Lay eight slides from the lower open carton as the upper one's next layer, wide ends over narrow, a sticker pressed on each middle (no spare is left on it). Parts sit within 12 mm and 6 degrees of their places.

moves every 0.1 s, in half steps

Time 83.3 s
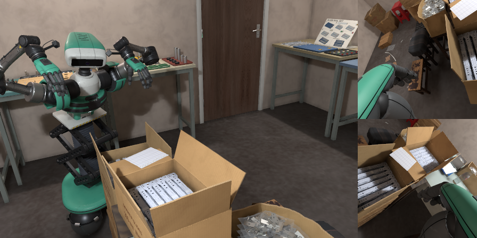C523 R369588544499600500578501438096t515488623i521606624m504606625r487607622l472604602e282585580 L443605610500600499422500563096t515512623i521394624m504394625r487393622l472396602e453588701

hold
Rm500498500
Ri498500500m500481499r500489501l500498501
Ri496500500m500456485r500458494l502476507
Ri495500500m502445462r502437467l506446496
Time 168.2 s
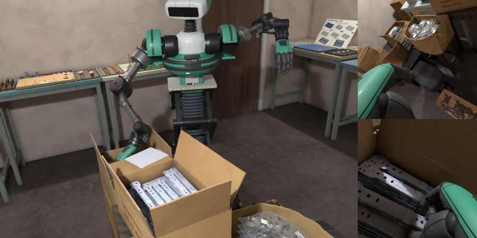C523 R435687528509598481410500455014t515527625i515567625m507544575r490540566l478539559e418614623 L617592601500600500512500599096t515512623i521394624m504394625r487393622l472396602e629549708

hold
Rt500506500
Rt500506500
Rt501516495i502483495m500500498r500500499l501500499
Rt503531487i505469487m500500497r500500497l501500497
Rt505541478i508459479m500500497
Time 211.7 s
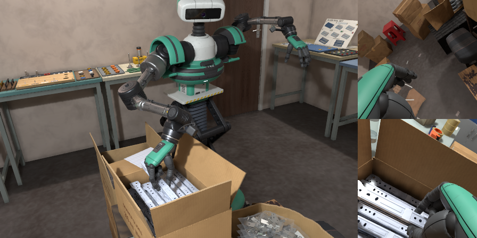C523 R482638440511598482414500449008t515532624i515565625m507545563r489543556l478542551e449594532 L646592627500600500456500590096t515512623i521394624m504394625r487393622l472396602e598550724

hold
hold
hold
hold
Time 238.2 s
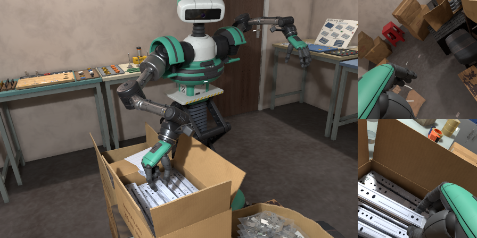C523 R480638439511598482414500448008t515531624i515565625m507545562r490543556l478542551e448593532 L646592625500600500457500590096t515512623i521394624m504394625r487393622l472396602e598550722

R496520500
R490544503502502501500
R491556505
R494554504
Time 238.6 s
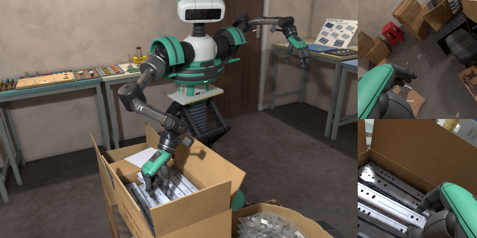C523 R478647439510598483414501449008t515531624i515565625m507545562r490543556l478542551e448595532 L646592625500600500457500590096t515512623i521394624m504394625r487393622l472396602e598550722

R497546503
R499538502
R499520502
R499506502
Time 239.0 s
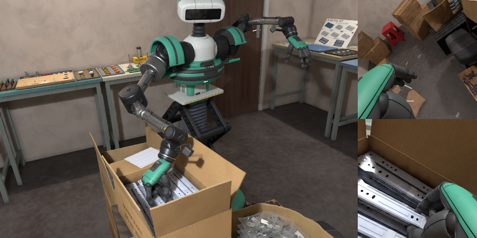C523 R478654439511598483414501449008t515531624i515565625m507545562r490543556l478542551e449598533 L646592625500600500457500590096t515512623i521394624m504394625r487393622l472396602e598550722

hold
hold
R500498500t502523491i504476491
Rt500502500i500498500
Rt500499500i500501500
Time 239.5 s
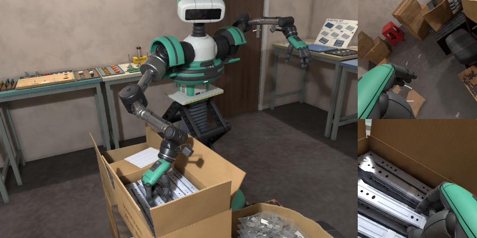C523 R478654439511598483414500449011t515529624i515566625m507545562r490543556l478542551e449598533 L646592625500600500457500590096t515512623i521394624m504394625r487393622l472396602e598550722

Rt500499500i500502500
Rt500499499
Rt500498500i500502500
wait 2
Ri500502500
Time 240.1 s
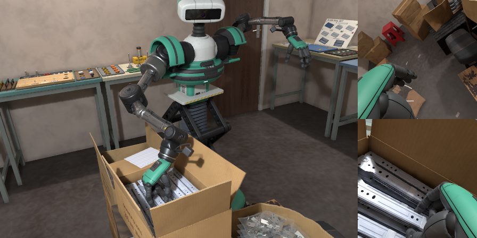C523 R478654439511598483414500449015t515527624i515568625m507545562r490543556l478542551e449598533 L646592625500600500457500590096t515512623i521394624m504394625r487393622l472396602e598550722

R500498500
R500496500498500506500
R502492501492500514500
R504492501488500519500
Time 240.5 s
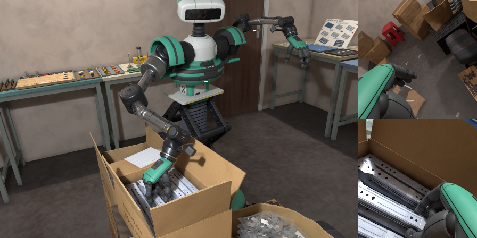C523 R478653439504598480414493449016t515527624i515570625m507545562r490543556l478542551e450598533 L646592625500600500457500590096t515512623i521394624m504394625r487393622l472396602e598550722

R506490500485500520500t500498500i500499500m500499503r500498502l500499502
R501490498485500520500i500498500m500499506r500499504
R491492494489498517500m499500507r500498507l501498506
R479496487493500512500m499500506l500499503
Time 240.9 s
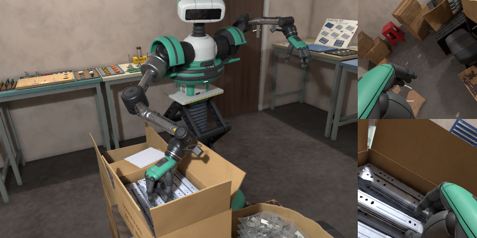C523 R477651438492595471417477450017t514524624i515568625m506544569r490541561l478540555e451599533 L646592625500600500457500590096t515512623i521394624m504394625r487393622l472396602e598550722

R467498480t501501500m500500502r500500504
R469500481m500500502r500500502l500500502
R478500489t501503500i500504501m500500502r500500502
Ri499508502
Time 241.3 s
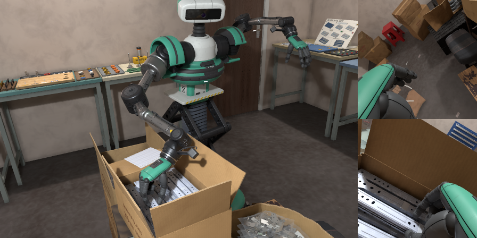C523 R473651436490595470417476450013t515524624i516561624m506544572r490541564l478540558e451599533 L646592625500600500457500590096t515512623i521394624m504394625r487393622l472396602e598550722

Ri499510502m500500502r500499501
Ri498512503l501500501
R494490498t500502500i498513503
R494466498i498514503l501499501e488482497
R500432500498500499500e482470497
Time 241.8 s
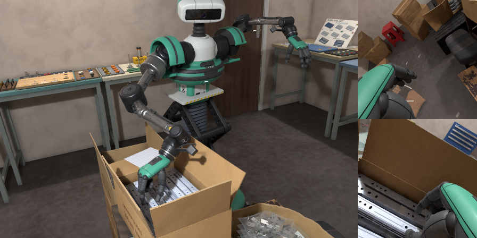C523 R472646435490595470416476451018t515526625i514573627m506544573r490540565l479539559e449597533 L646592625500600500457500591096t515512623i521394624m504394625r487393622l472396602e599550722

R512402507497498497500i500498499
R516382513490498494500t500499500i501495499m500500501r500500501
R512376513481498488500i501495499
R505384509476498484500l500500501
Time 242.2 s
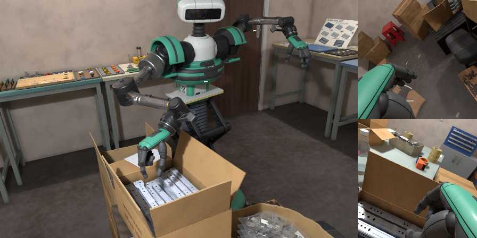C523 R475621437496592460416476452016t515525625i515570626m506543574r490540566l479539559e443590533 L646592625500600500457500590096t515512623i521394624m504394625r487393622l472396602e599550722

R499404504476498484500
R497436501481498488500
R498470499
hold
